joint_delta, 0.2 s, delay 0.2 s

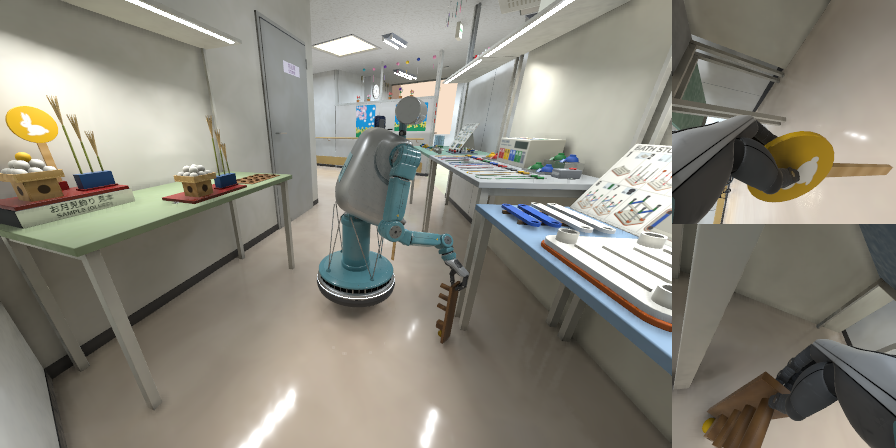R joints 10 13 -10 97 -26 -68 77, 446 -324 335, -5 2 -100, 57 -82 -5, 6, tips 15 33 124, 22 53 125, 4 55 125. L joints -2 27 -24 101 -38 -73 68, 339 381 337, -22 43 -88, -87 -49 -2, 4, tips 16 -35 124, 22 -53 126, 4 -54 125. Torso joints 20. Base. Camera -124 -1279 1036, 1 93 -37, 100 -1 -1

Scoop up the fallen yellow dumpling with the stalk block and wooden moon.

R500500500502501498499494t505528488i497477487m501490495 L500500500500500500500496t501484494i499509497m501506497 B480524500
